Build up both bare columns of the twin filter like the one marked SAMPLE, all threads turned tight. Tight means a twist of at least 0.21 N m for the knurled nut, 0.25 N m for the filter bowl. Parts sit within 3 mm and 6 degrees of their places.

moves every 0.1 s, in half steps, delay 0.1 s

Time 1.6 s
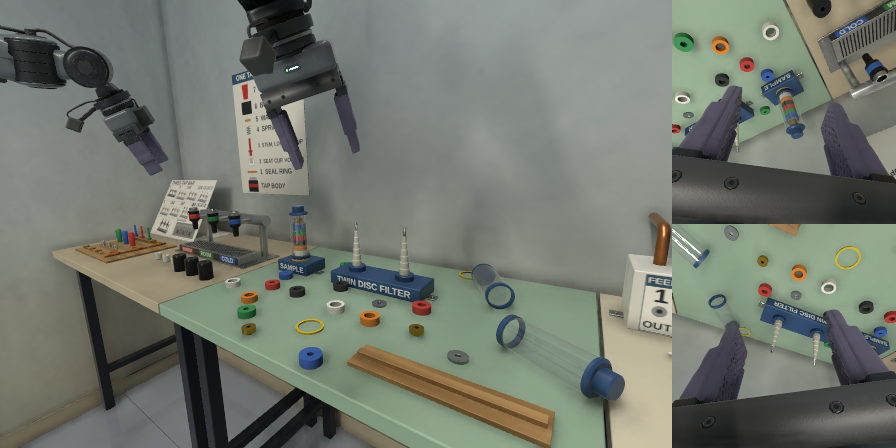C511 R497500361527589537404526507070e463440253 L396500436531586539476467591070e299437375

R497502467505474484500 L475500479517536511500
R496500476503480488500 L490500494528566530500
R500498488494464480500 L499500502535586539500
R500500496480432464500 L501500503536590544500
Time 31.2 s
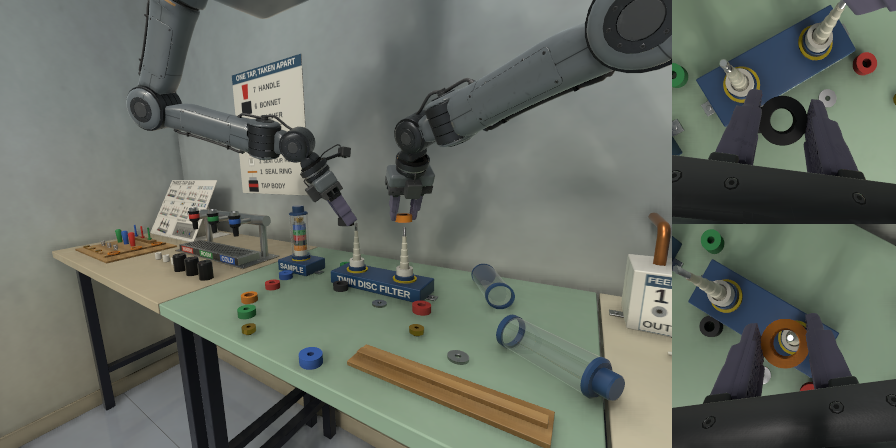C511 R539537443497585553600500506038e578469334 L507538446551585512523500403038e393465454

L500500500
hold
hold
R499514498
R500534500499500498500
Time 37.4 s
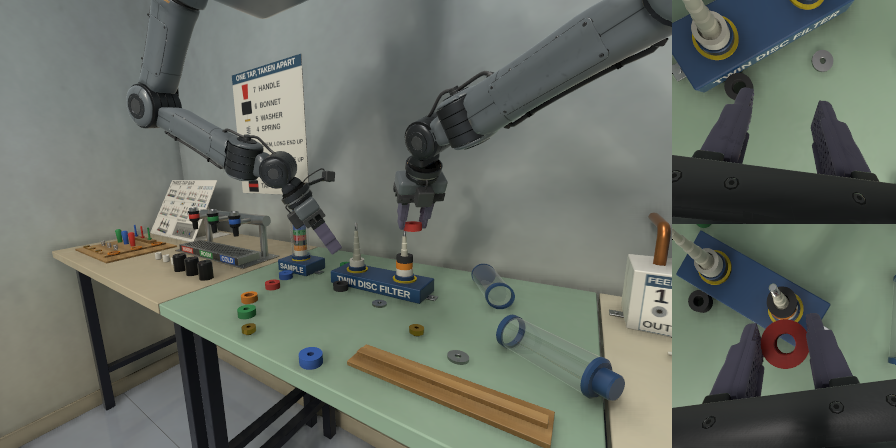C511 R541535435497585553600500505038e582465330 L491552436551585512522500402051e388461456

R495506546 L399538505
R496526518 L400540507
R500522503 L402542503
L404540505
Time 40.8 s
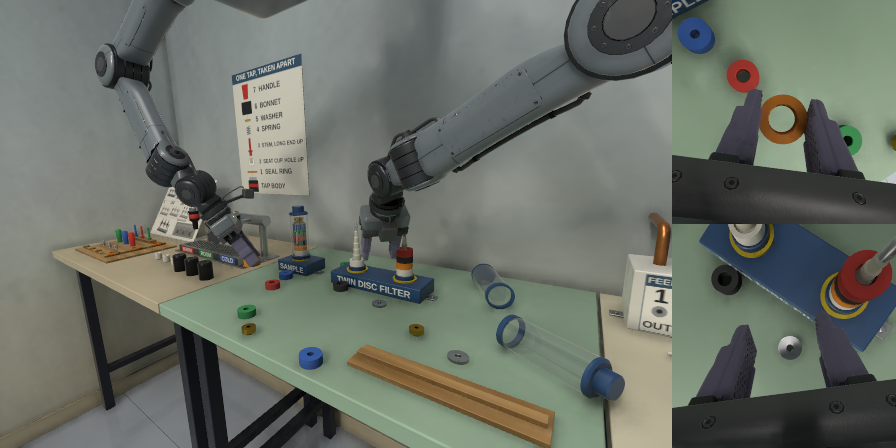C511 R516556429493585552599499514052e569474334 L449556447552585513523501403038e372438464

R395522486500488500500e473522550 L530442567
R396522488500488500500e471522554 L531444572
R395522486500490500500e463520558 L530448567
R394520485500490500500e458518561 L526456558
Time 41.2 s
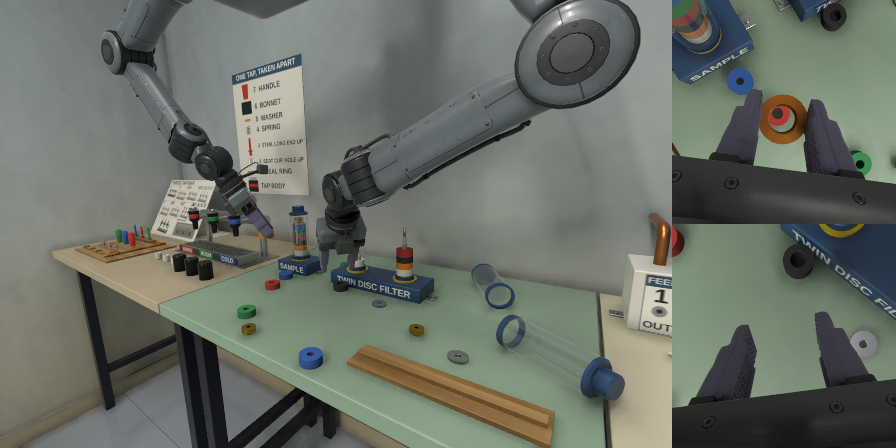C511 R492561426489585552597499523052e561479346 L456543462552585513523501403038e372428472

R394520485498488501500e449516555 L520466543
R395522486498488501500 L513476530
R394522485500488500500 L506488515
R392522483500488500500e427508539 L501498504
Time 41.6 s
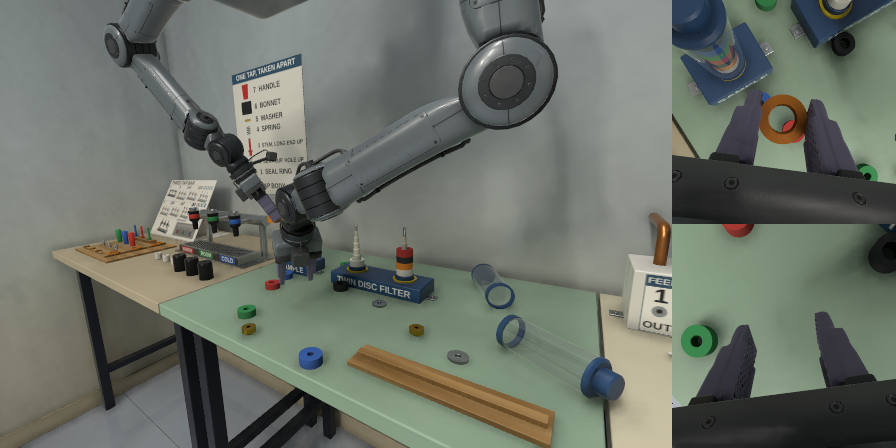C511 R469566423484585550595499532052e547482355 L459537469552585512523500403038e372423475

R400518487498490501500e432504539
R414516492500490500500e431500524
R432514489500492500500
R456508491498496501500
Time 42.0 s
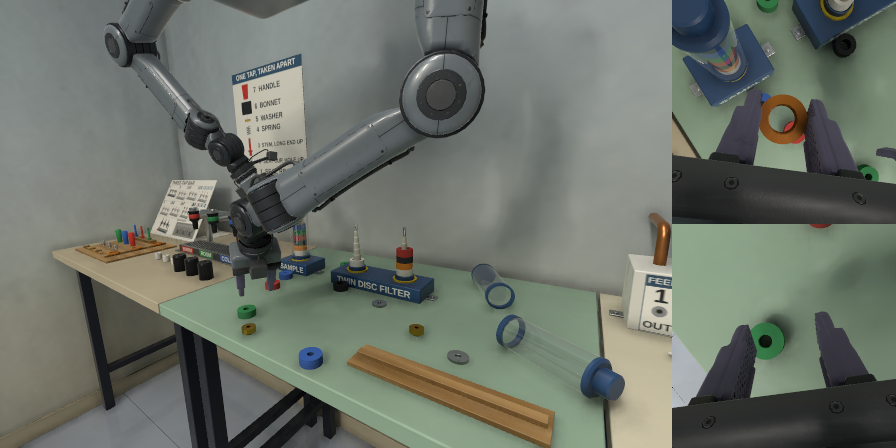C511 R449570421480585549592499538052e532482361 L459537469552585512523500403038e372423475

R479504496
hold
hold
hold
hold
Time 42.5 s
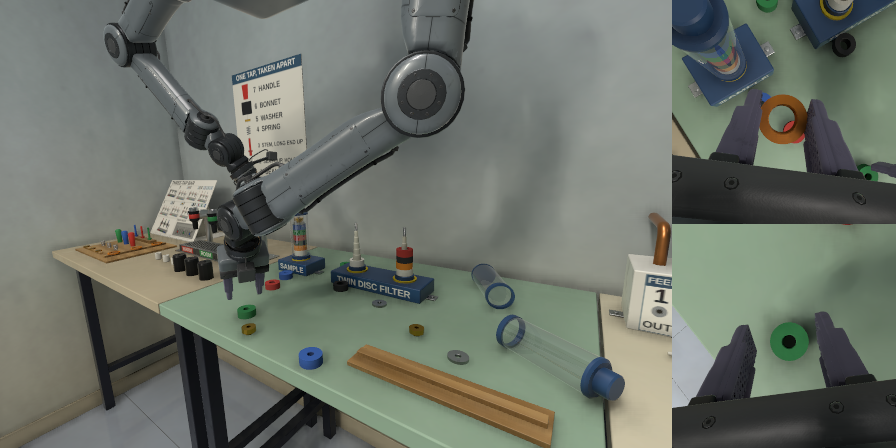C511 R446571420480585548592500539052e529482362 L459538469552585512523500403038e372423475

hold
R500514500
R500528500
R500536500501498502500
R500540500501498502460
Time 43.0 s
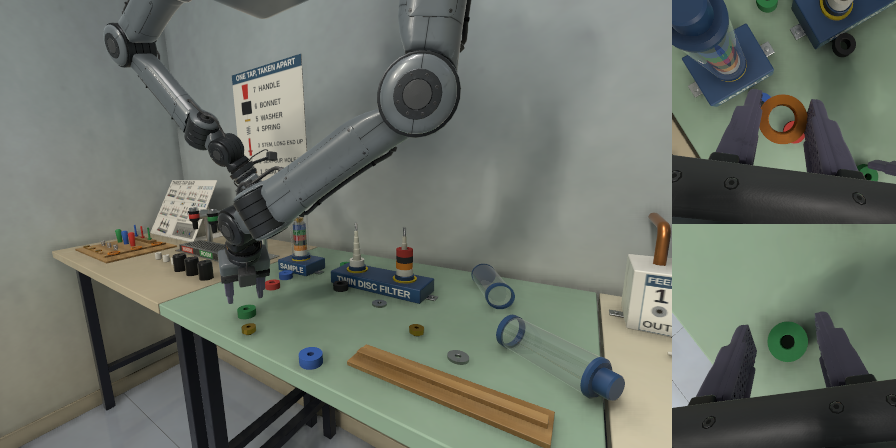C511 R446575420479585549592500539052e527482362 L459538469552585512523500403038e372423475

R500532500500500500460
R499522498500500500460
hold
hold
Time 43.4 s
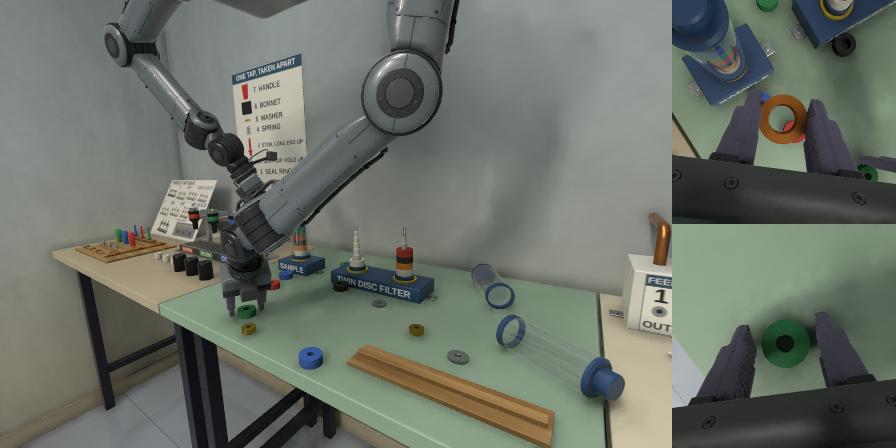C511 R446581420479585549592500540044e523481363 L459538469552585512523500403038e372423475

R500500500500500500461
hold
R500500500
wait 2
R518490504
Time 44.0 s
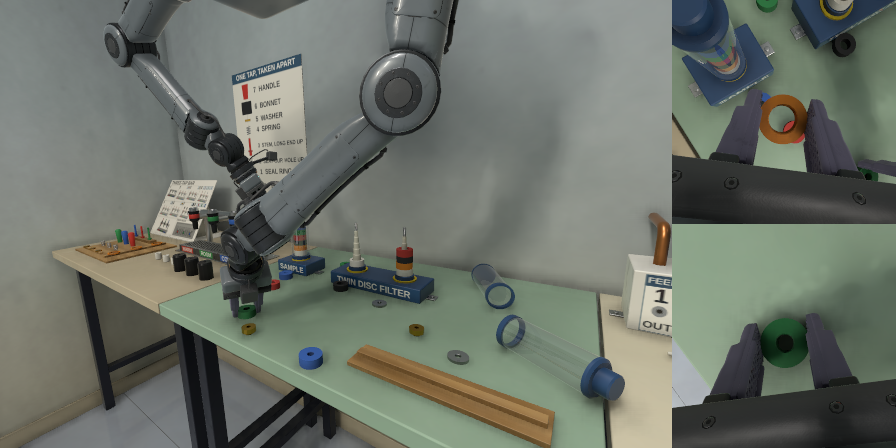C511 R446581420479585549592500540038e523481363 L459538469552585512523500403038e372423475

R537480510
R560470517
R573460521
R584454522
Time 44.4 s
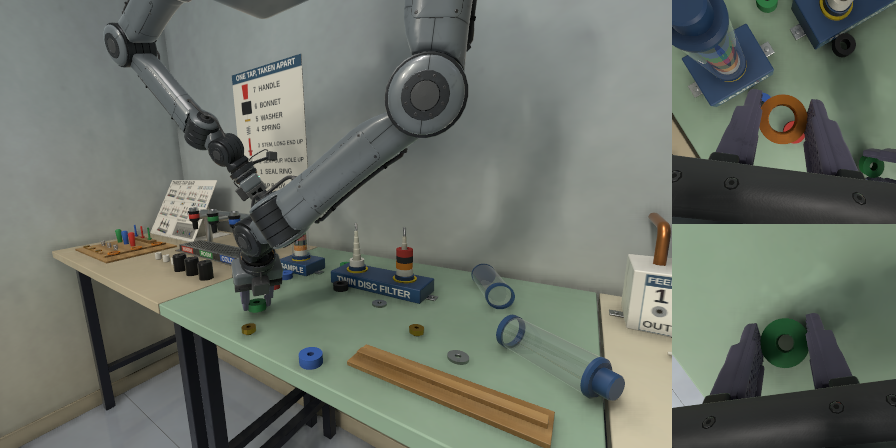C511 R456576423479585549592500540038e539482362 L459538469552584512523500403038e372423475

R588452521 L504500499
R590452523 L519498498
R590452523e584482482 L538496497
R591450525e579478479 L558496494
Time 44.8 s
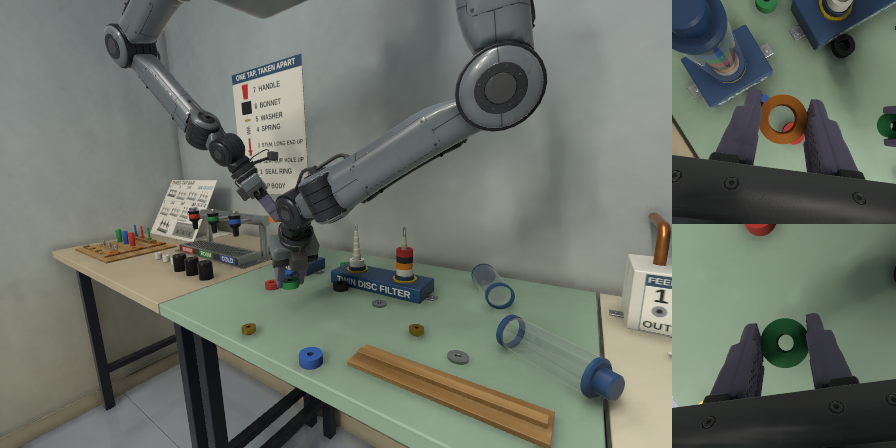C511 R476565427479585549592500540038e560479359 L462537469552585512523500403038e373426475

R590450523 L573496491
R590452523 L586494491
R590452523 L593492491498500501500
R588452524 L594492489
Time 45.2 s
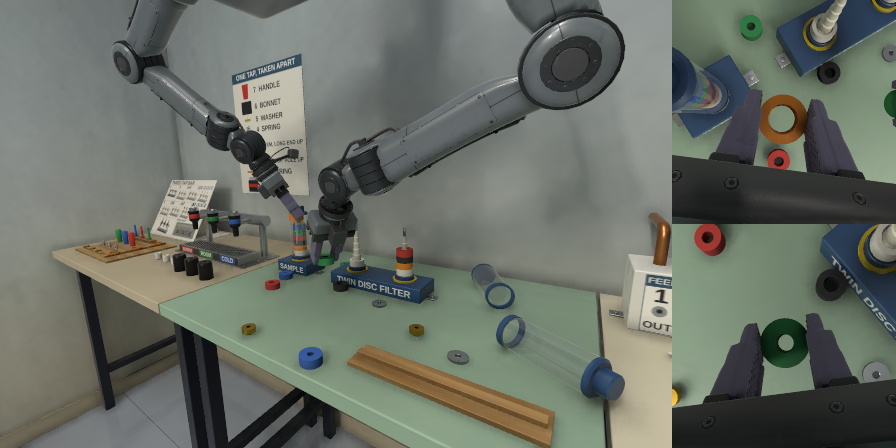C511 R496554432479585549592500540038e577472355 L479536467552585512523500403038e380438474

R590452523 L594494489
R590450523 L594494489
R590452523 L594492489
R588452524 L584494492
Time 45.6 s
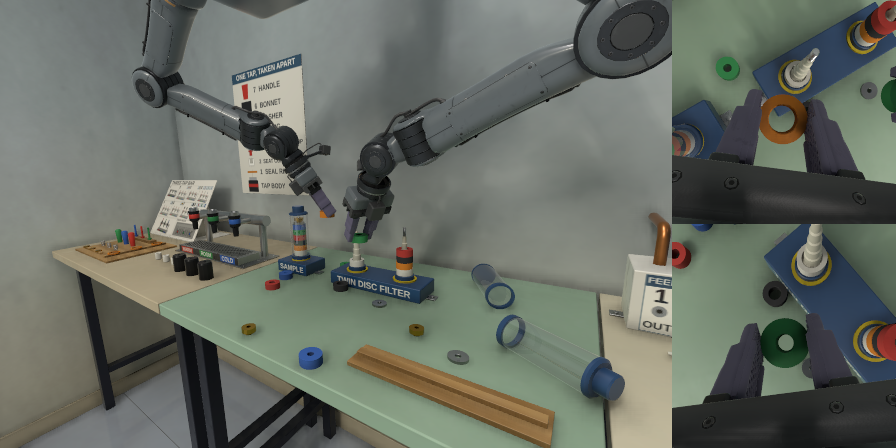C511 R516543438479585549592500540038e590463351 L500535465552585512523500403038e393453473

R587454523 L571500492
R581466522 L545512494
R572484519 L520522497
R541508512 L504516499
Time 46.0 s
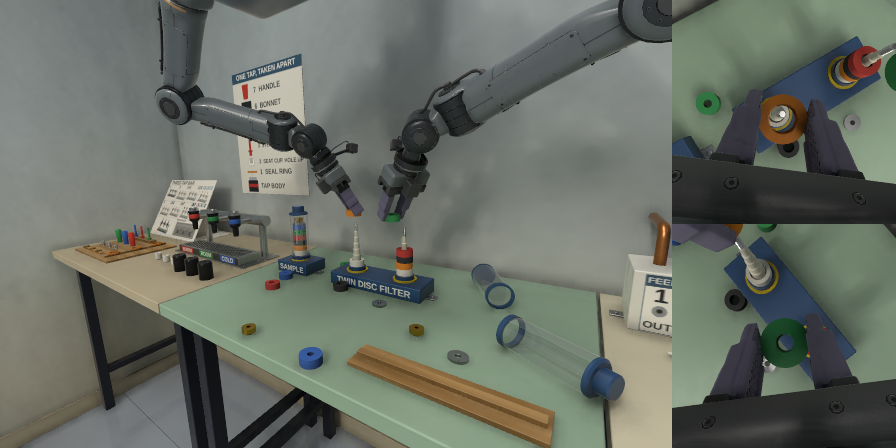C511 R535534442479585549592500540038e598455350 L514536463552585512523500403038e402460472

R515526504
R501520502
R500506500
hold
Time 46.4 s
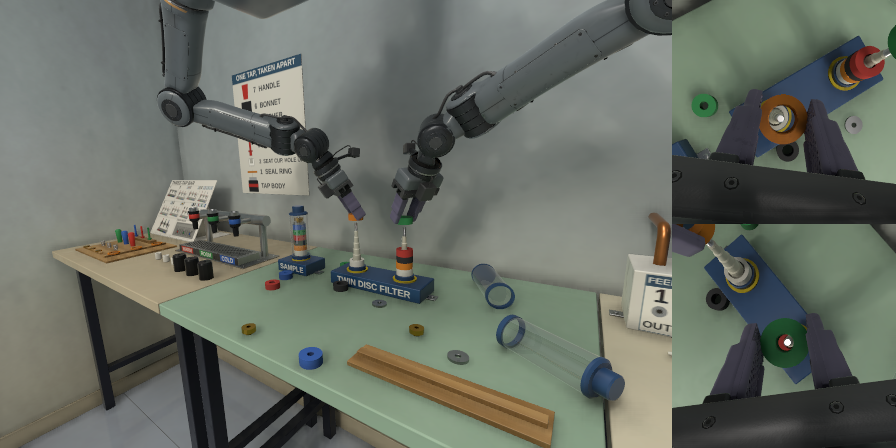C511 R539537444479585549592500540038e598455350 L514538463552585512523500403038e402460472

hold
R500514500 L498514501502500499500
R502528499 L500532500
R500542497 L500552497
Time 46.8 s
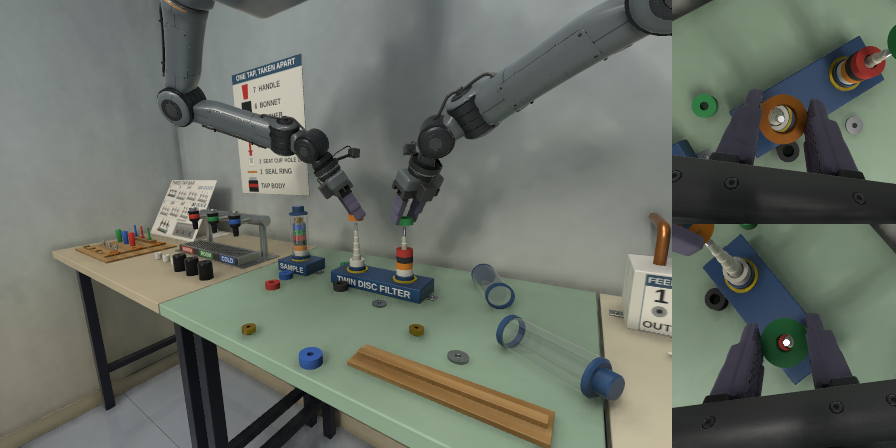C511 R539540444479585549592500540038e597456350 L514540463552585512523500403038e402461471

R500550500 L502568499
R498544501 L500574500
R500534500502502499514 L498572501
R502528499 L500558500
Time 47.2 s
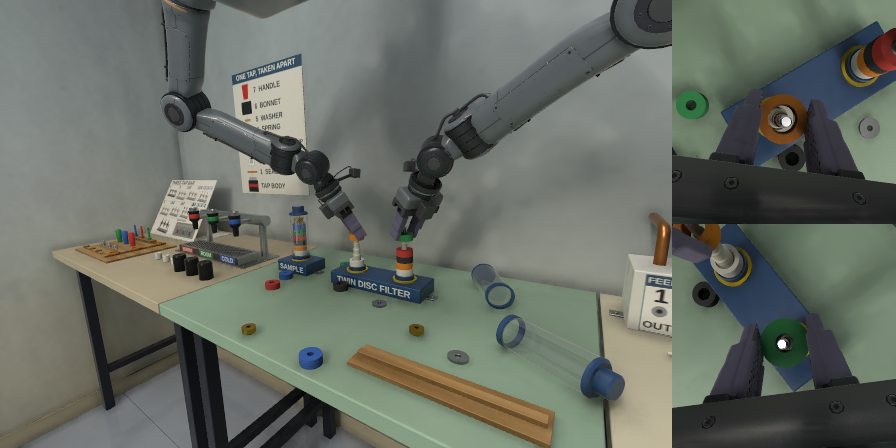C511 R539549443479585549592500540038e594460351 L514555463552584512523500403038e407466468

R502522499500500500500 L499542498500500500514
R500510500 L498530501
R500502500 L500522500
L500512500
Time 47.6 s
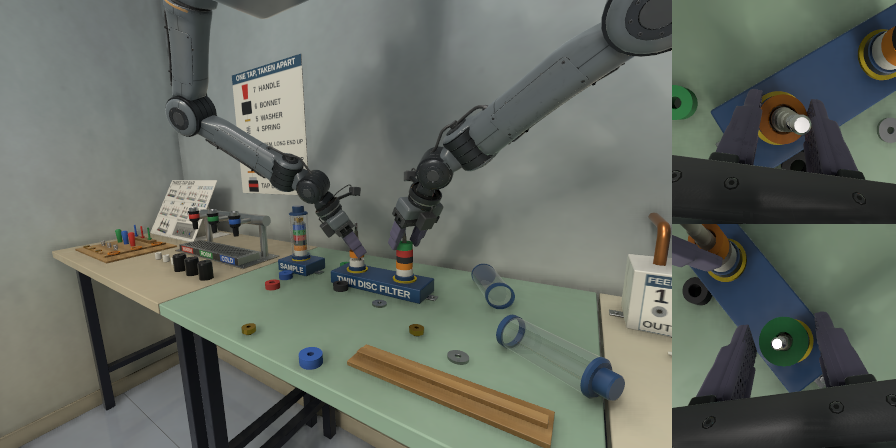C511 R539553443479584549592500539052e593460351 L514564463552584512523500403038e410468466

L500504500
hold
R500500500
hold
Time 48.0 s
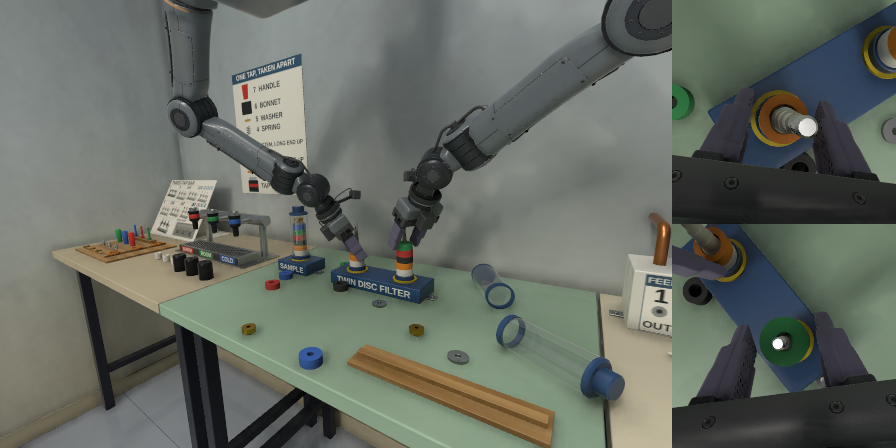C511 R539553443479584549592500539052e593460351 L514565463552584512523500403052e410468466

hold
R506492481 L489484498500498500500
R507486460 L478472494500494500500
R489494438500504500500 L474480485500484500500
R465504424500510500500 L474492482500474500500
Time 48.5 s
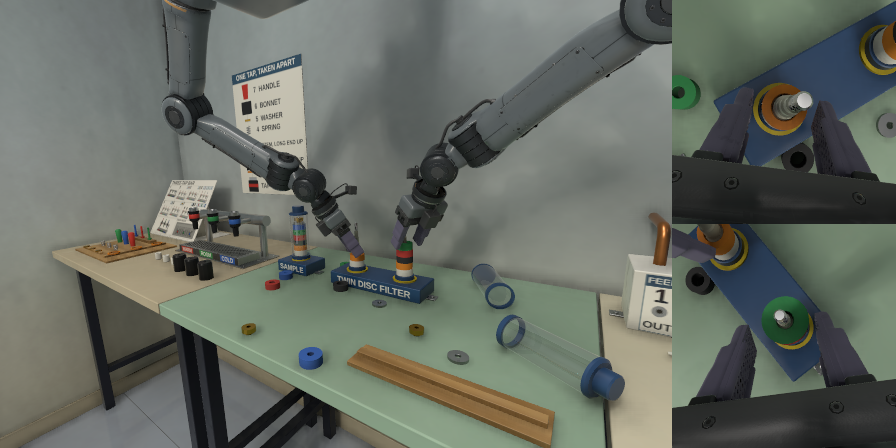C511 R539551435480584550592500538052e595458345 L510561462551584516529500404052e406467465

R445516416500512500500 L477506480500468500500
R434524422500512500500 L483516480500466500500e498522454
R431528424500512500500 L485520484500464500500
R428528424500512500500 L484522485500464500500
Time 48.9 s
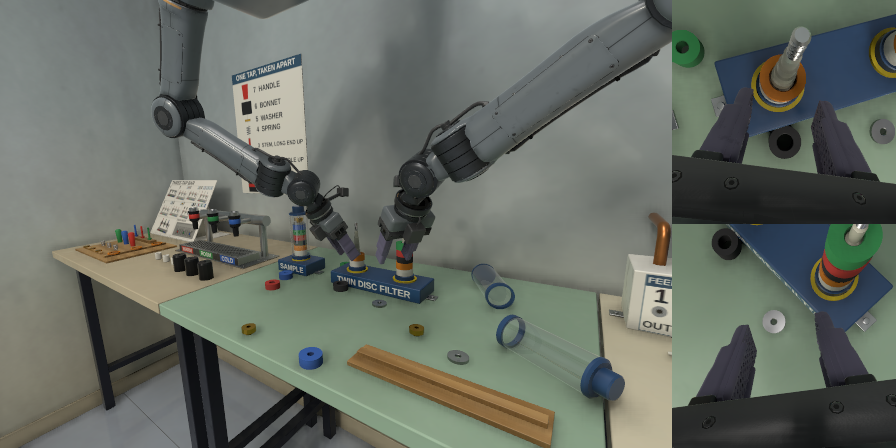C511 R525556417484585551596500530052e588462335 L506564458546585528552500415052e405471456

R429528421500514500500 L484522482500466500500
R430526423500514500500 L484522482501466502500
R430526423500512500500 L485520484501468502500
R430528423502512499500 L488518484500472500500
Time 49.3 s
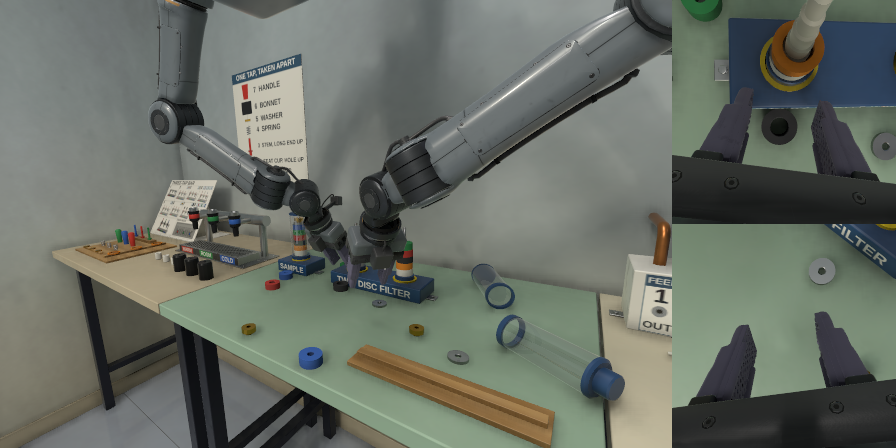C511 R509562400489585552598501520052e576468327 L502568454537585538572500431052e409475447

R428528424502514499500 L489514488500478500500
R430526423500514500500 L492508493501486502500
R435524429499512498500 L498504497500494500500
R442522436499510498500 L500502500500498500500
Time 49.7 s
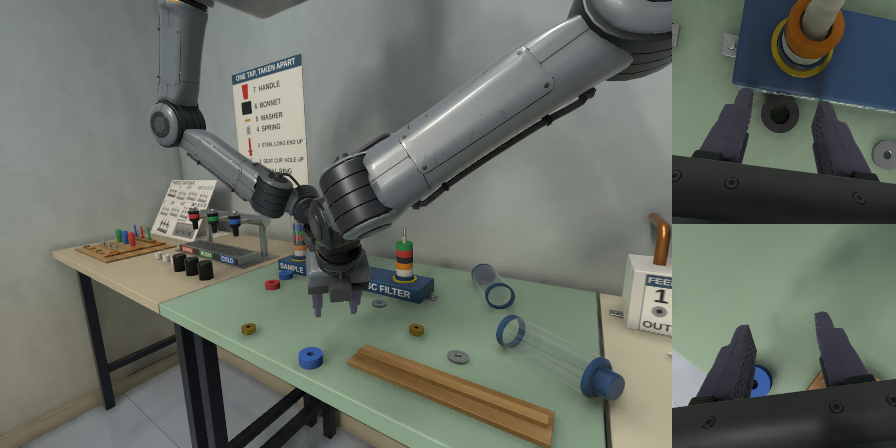C511 R494568383495585553599500510052e560473322 L501571452532585542580500440052e411477442

R453518450500508500500
R469512466500506500500
R486504485
R496502495
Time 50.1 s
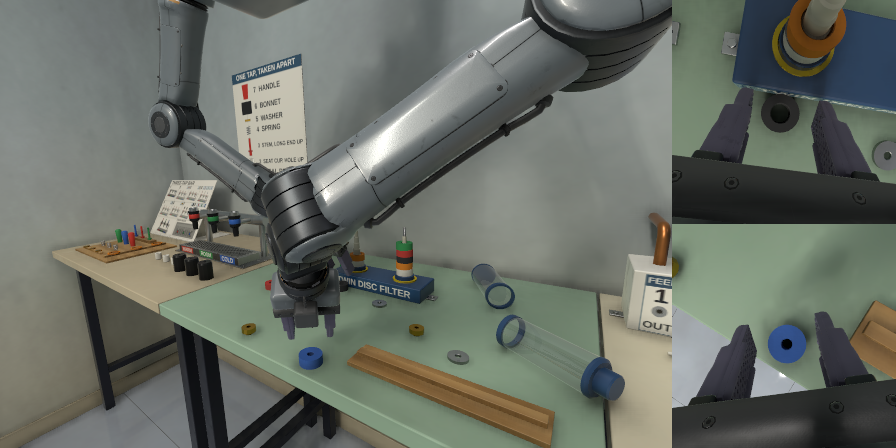C511 R486571375497585553600500506052e551475319 L500571452532585542580500440052e411477442

hold
hold
R501512502 L500512500
R501528502 L500528500
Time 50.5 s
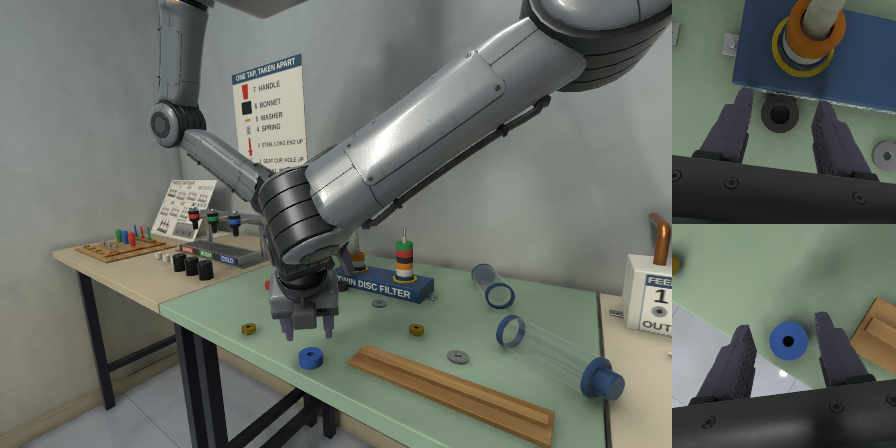C511 R487572375497585553600500506052e550475319 L500572452531585542580500440052e412477442

R500538500 L503536500
R500540500500502500460 L500538500500500500460
R500532500498502501460 L500532500500500500460
R500522500498500501460 L500522500500500500460
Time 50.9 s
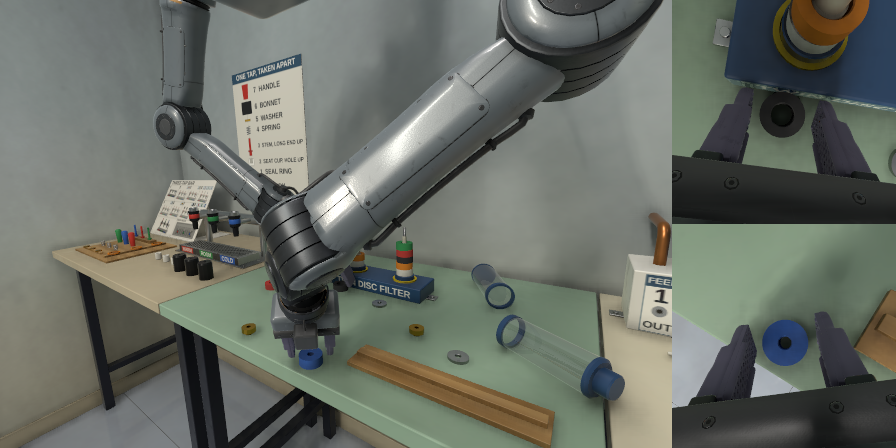C511 R486580375497585553600500505052e546476322 L501580452532585542580500440052e415479440

L500512500
R500502500500500500460 L502504499500500500460
R498500501500500500490 L502502499500500500490
R500500500500500500490 L502502499500500500490
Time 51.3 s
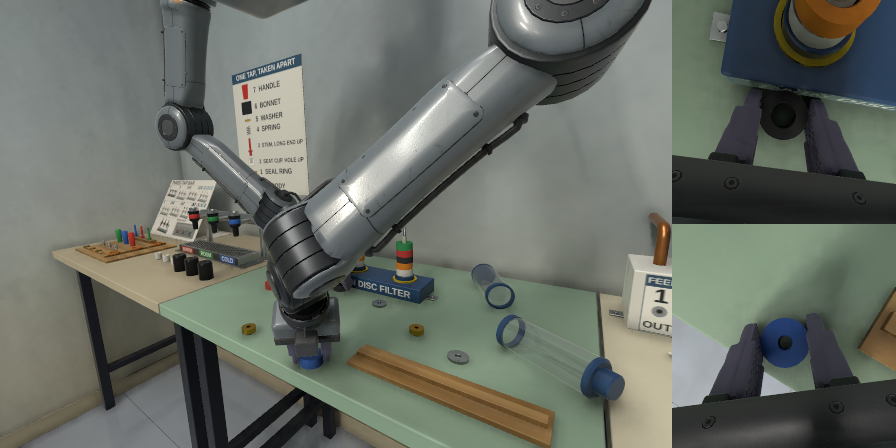C511 R487581375497585553600500505039e546477322 L501581452532585543580500440039e416479439

R502500499500500500490 L502502499500500500490
hold
hold
R500500500
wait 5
R500480500 L502480499
R501458502 L502456499
R506438505 L500432500
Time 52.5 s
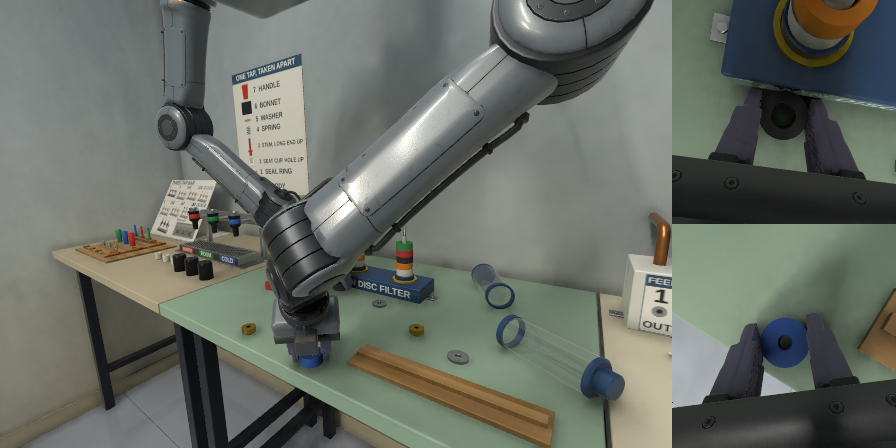C511 R487578375497585553600500505039e548476320 L501578452532585543580500440039e414478441

R513422518 L498412501
R526422535 L500400503e466484521
R538430551 L502396503500502500500e473484520
R551444565 L509396508500508500500
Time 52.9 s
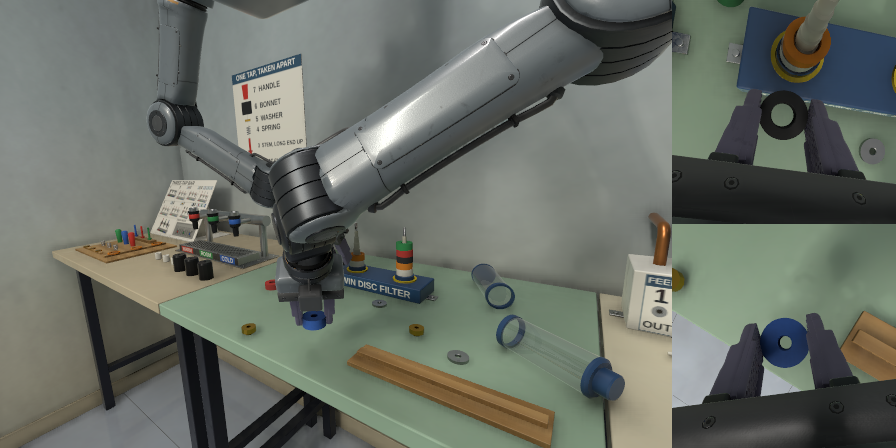C511 R491562380497585552600500505039e559472319 L501558452532585542580500440039e407475446

R558460574 L518400517502514499500
R561466579 L530414530502522499500
R560468577 L540434537501532502500
R559470579 L543460540500534500500
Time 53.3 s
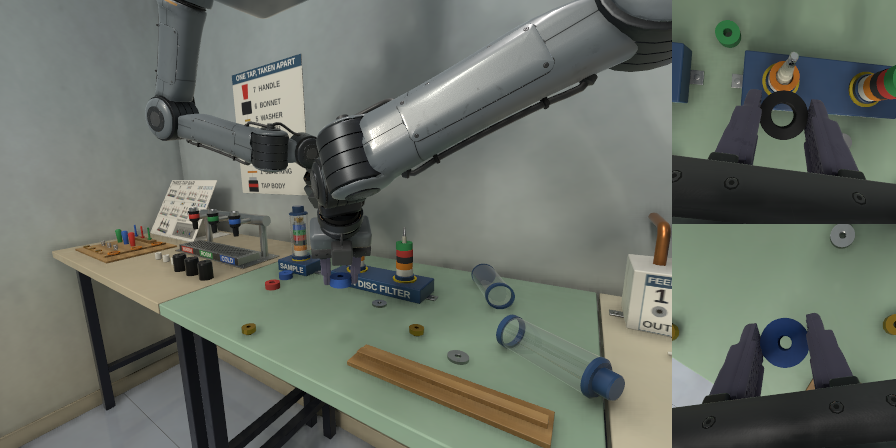C511 R504552397497585552600500505039e570470323 L506537456538585538571500429039e403470456

R559470579 L536486535499530498500
R559468576 L523510520499522498500
R562468576 L512524509500512500500
R559470576 L505518504
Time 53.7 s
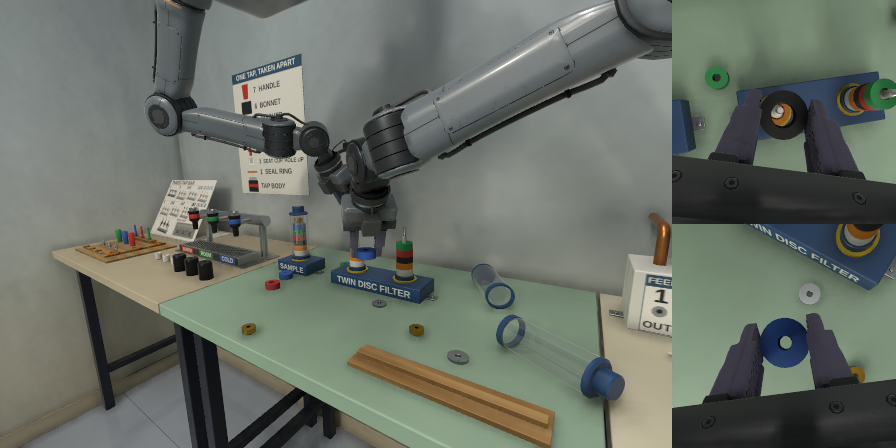C511 R517545414497585553600500505039e579467329 L512536463544585530556500417039e401468458

R557470577
R560468577
R559468576
R554472569
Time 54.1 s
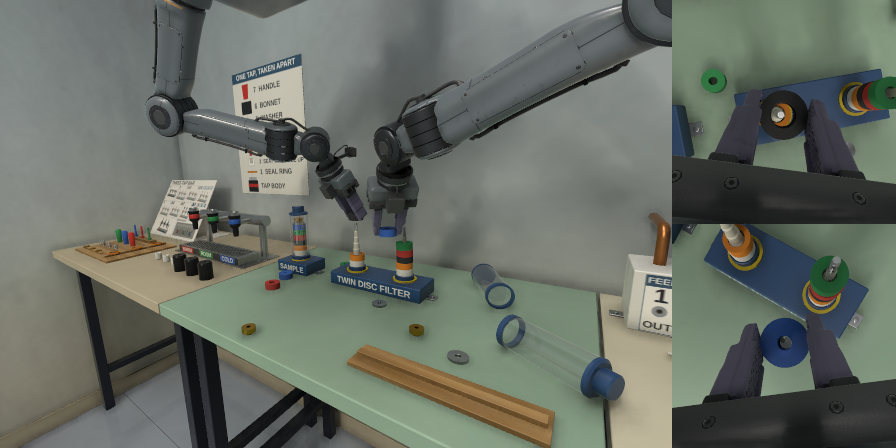C511 R531538432498585553600500505039e586464335 L513537463544585530555500417039e402468458

R545480561
R531498542 L499502498
R516516521
R505514506 L499500498
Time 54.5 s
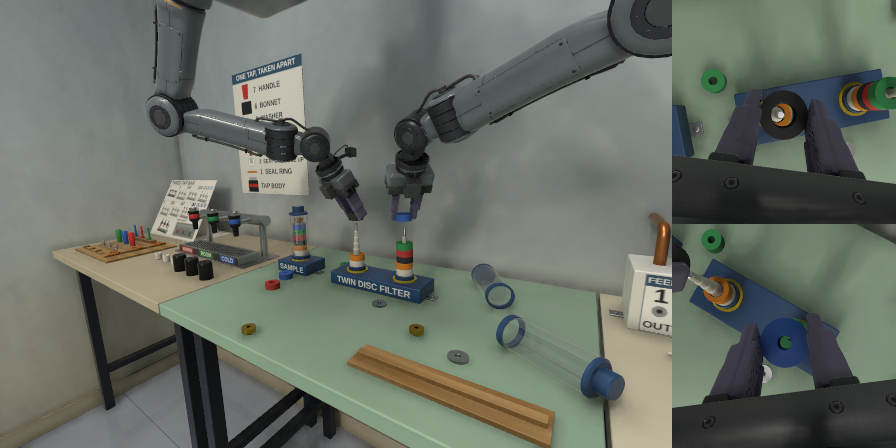C511 R539536443497585553600500505039e587465341 L513537463544585530555500417039e402468458

R501504502
hold
hold
R499516498 L501514502e498504491
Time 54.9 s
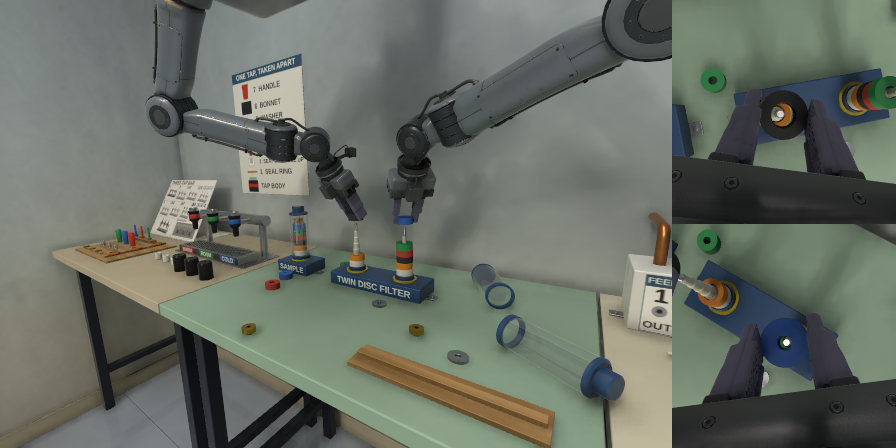C511 R540537444497585553600500505039e587465341 L513537463544585530555500417039e402468458

R499532498499498498500 L501528502500502500500
R499540498 L500546500
R501542502500500500513 L500558503
R500536500 L500564500
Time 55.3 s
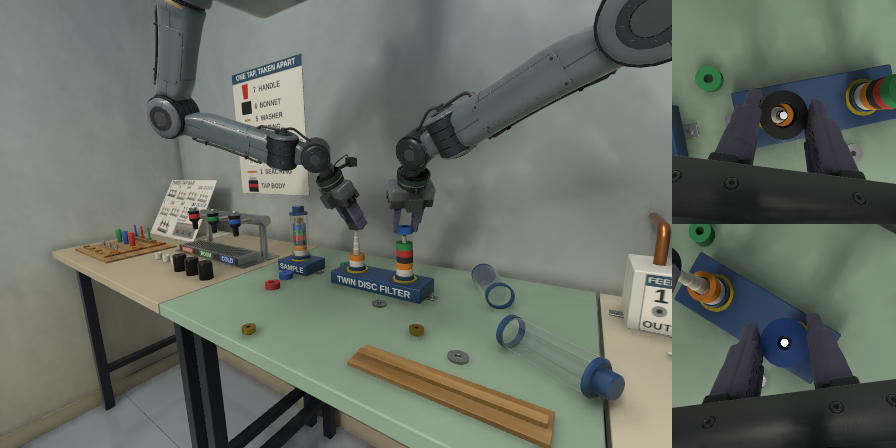C511 R540546444497585552600500506039e585466342 L513547463544585529554500416039e404470455

R499526498 L499560498
R500514500 L500548500
L500534500500500500513
R500500500 L500524500
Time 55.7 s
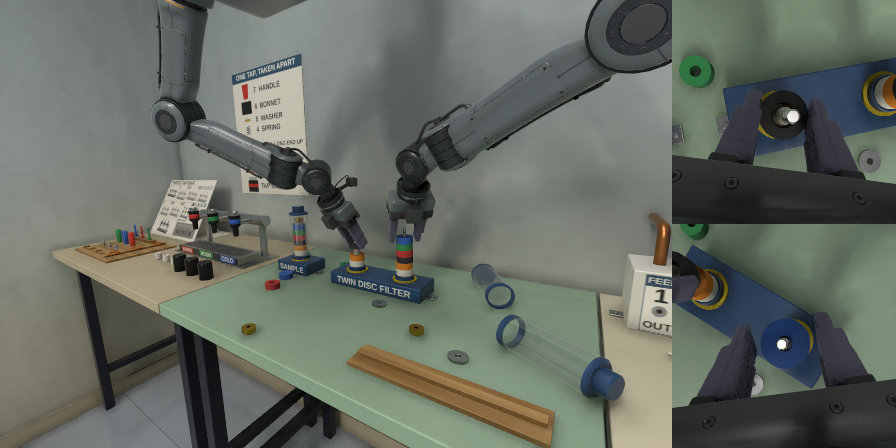C511 R540549444497585552600500506052e584467343 L513558463545585529554500416039e407472454

L500520500
L500512500
hold
hold
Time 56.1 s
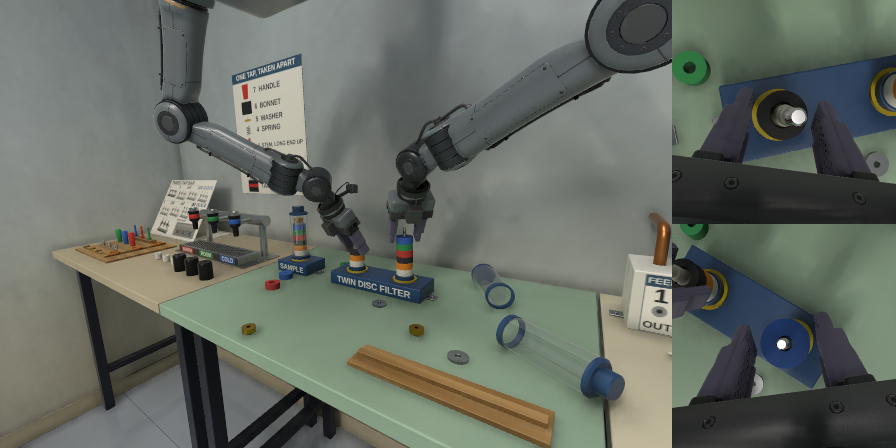C511 R540549444497585552600500506052e584467343 L513561463545585529554500416052e408473453

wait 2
R501494484 L486492491
R499488468500502500494 L467486482
R487492450500504500500 L443490477500502500500e452480496
R474502442500508500500 L425498483500504500500
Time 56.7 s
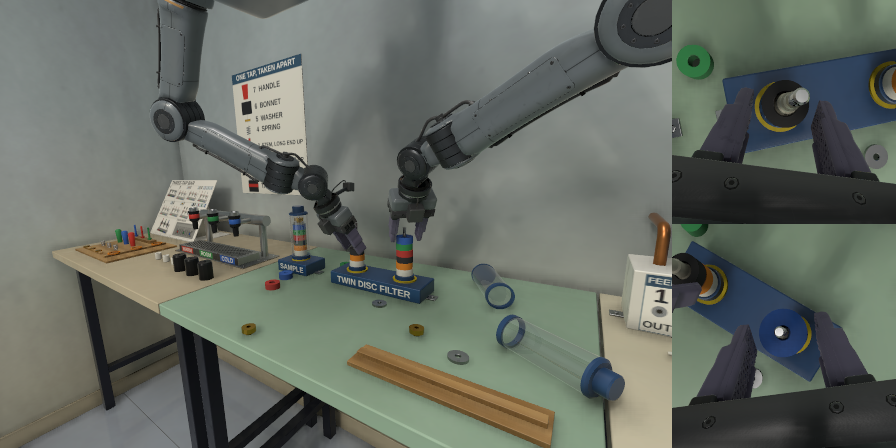C511 R539548439498585552600500505052e585465338 L508559461545585529554500416052e402470453

R455528454500512500500 L412512489500508500500
R442552473502516499500 L408522497500510500500
R442566486502516499500 L404524502500508500500
R450572487502514499500 L403526500500508500500
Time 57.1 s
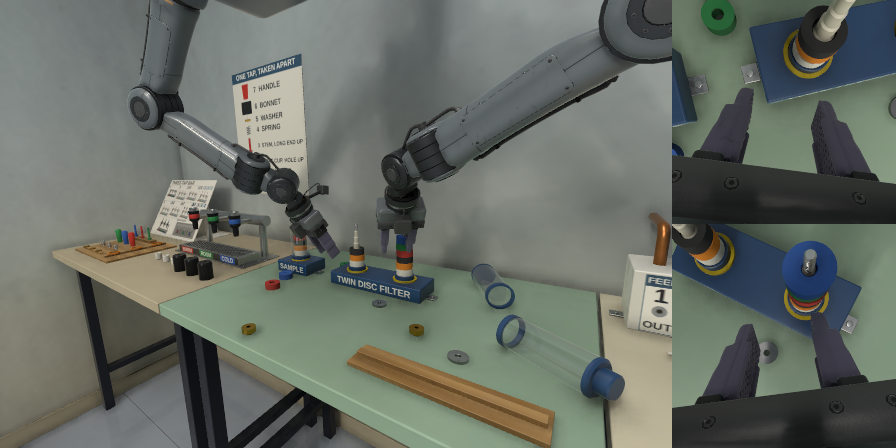C511 R529556430503585552600500495046e576471338 L488562459546585526549500413052e389462455

R466570491500510500500 L406526498500510500500
R479564496500506500500 L409526498500510500500
R494550499 L416524501500508500500
R499536498 L426520501500508500500
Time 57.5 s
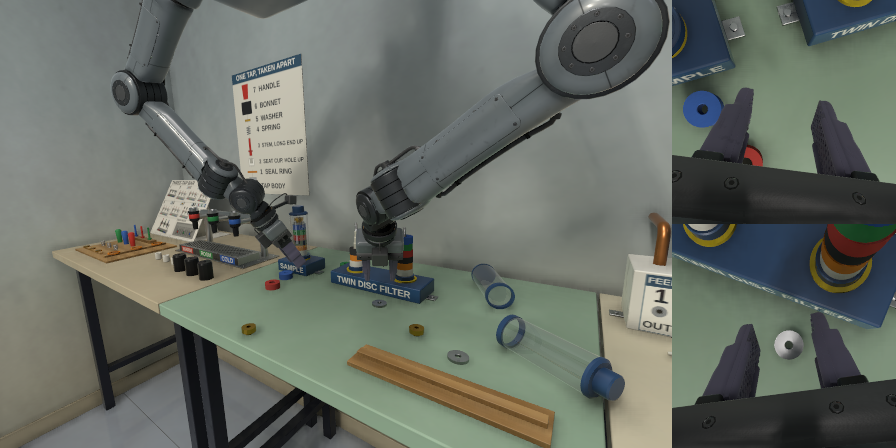C511 R522571428507585553599500488046e566476342 L467568459548585523543500410052e381454457

R500518500 L444516499498506501500
R500504500 L463510500
L482506499500502500500
hold
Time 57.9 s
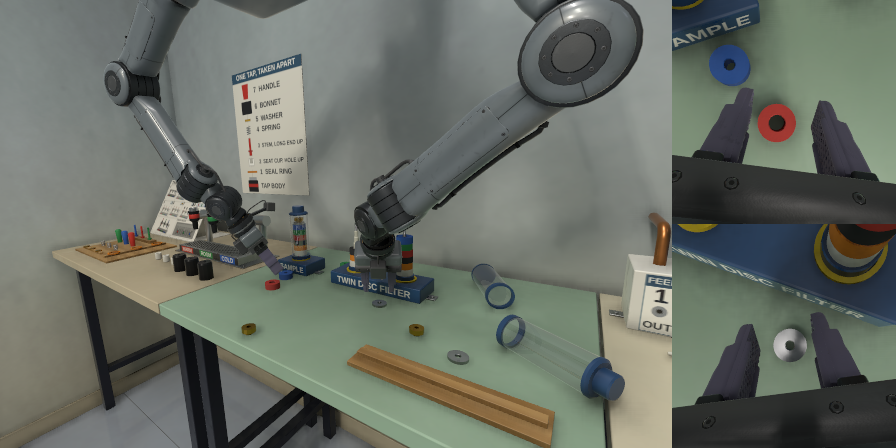C511 R522574428506585553599500488046e565477342 L456571459548585521540500408052e379451458

hold
hold
R500518500 L500512500
R500534500 L500526500
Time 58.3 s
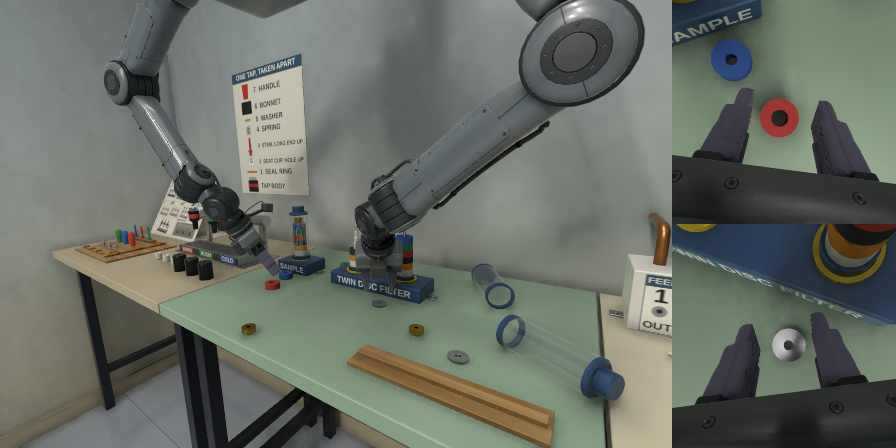C511 R522576428507585552599500488046e564477343 L456572459549585521539500408052e379451458

R500534500501500502500 L500536500
R500526500501500502460 L500540500500500500460
R502516499500500500460 L500534500500500500460
R500506500500500500460 L500522500500500500460
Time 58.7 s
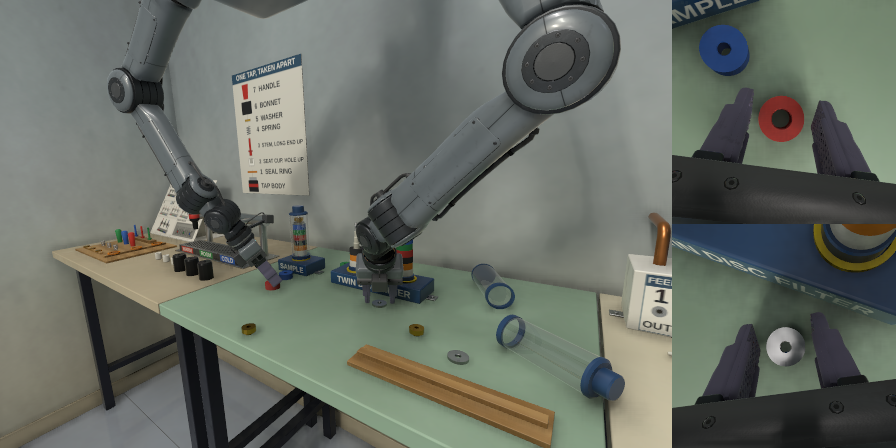C511 R523582428506585553599500488046e562478345 L456580458549585521539500408052e383457455

hold
L500502500500500500460
L498500501500500500490
L498500501500500500490
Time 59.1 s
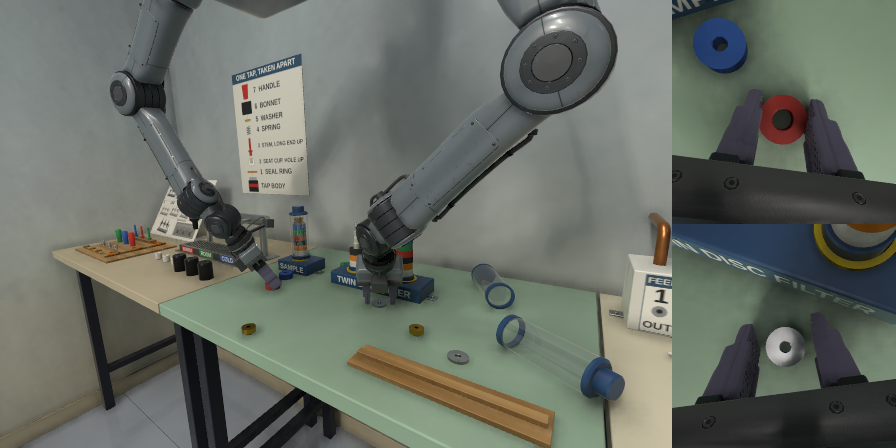C511 R523582428506585553599500488033e562478345 L456581458549585521539500408038e383457455

R498500501500500500466 L498500501500500500490
L500500500
hold
hold
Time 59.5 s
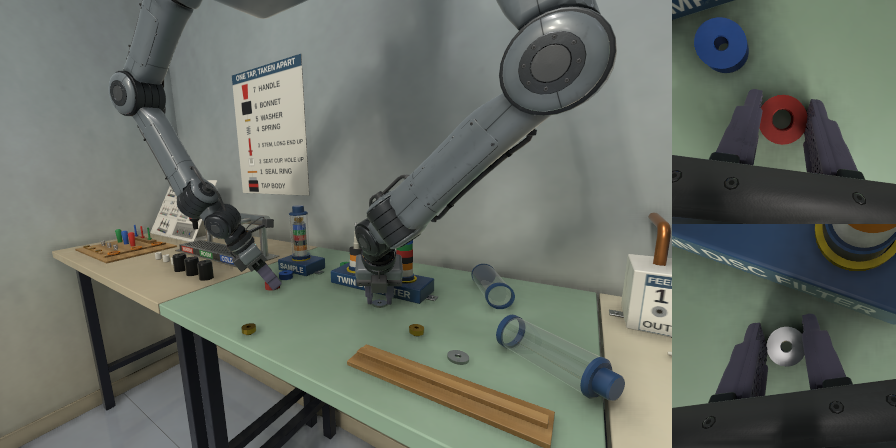C511 R522582428506585553599500488033e561478345 L456581458549585521539500408038e383457455

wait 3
R500480500e505498486 L500482500
R500458500 L500458500
R500434500 L504436502
R501416502 L512420503
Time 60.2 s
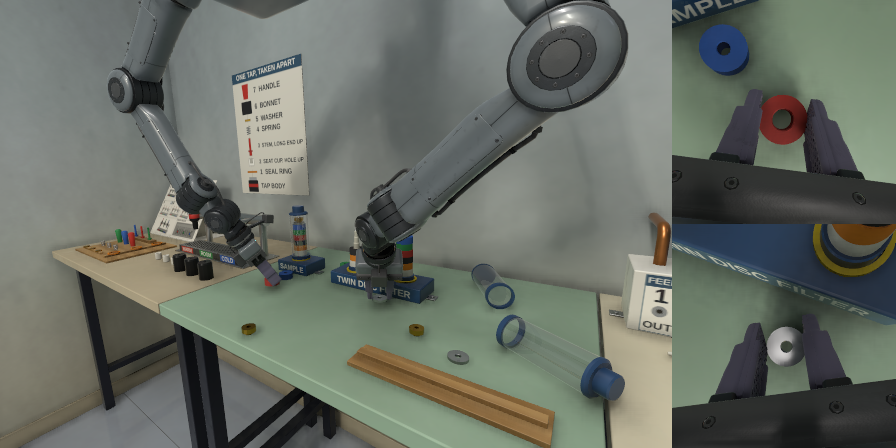C511 R522575428506585553599500488033e565477341 L456575458549585521539500408038e379452458

R506404505 L527412502
R511400512 L541412502
R523402520 L561422505
R532406529 L576434508
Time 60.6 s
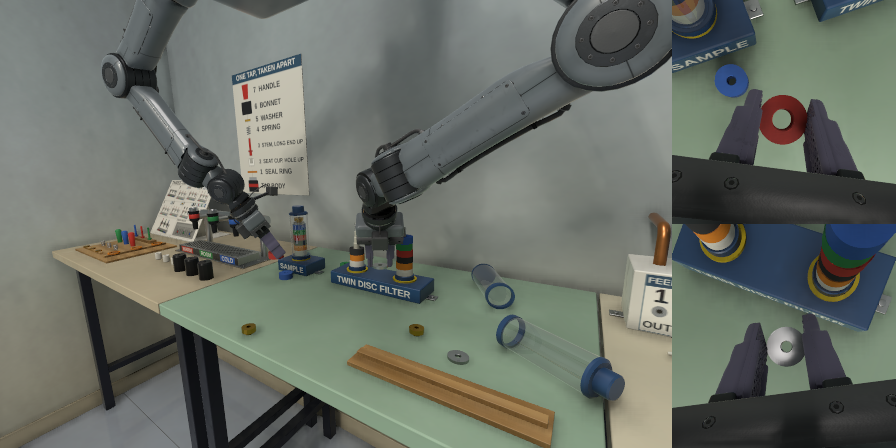C511 R524554430506585553599500488033e574472337 L463555459549585520539500408038e376444463

R543414540 L586448508
R550428547 L593460508
R554452549e512492499 L596464508
R552478546 L596466508
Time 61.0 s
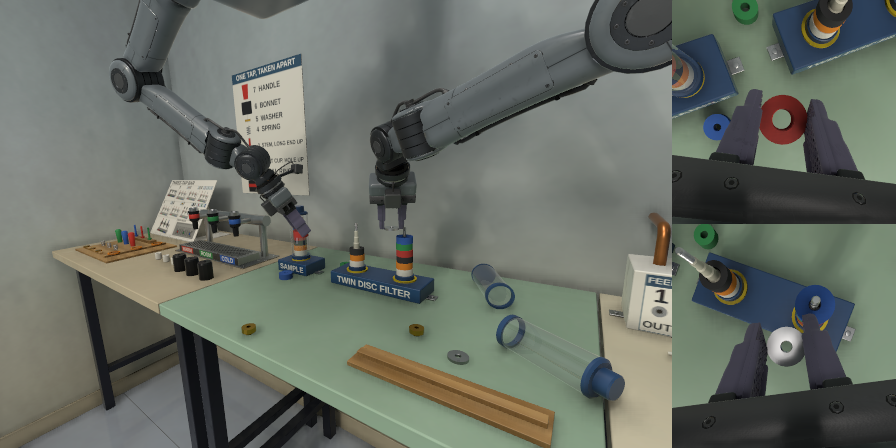C511 R534536439507585553599500488033e580469337 L483544461549585521539500408038e382450465

R532506529 L596468508
R514524512 L596468508
R502520503 L588470507
L575476507
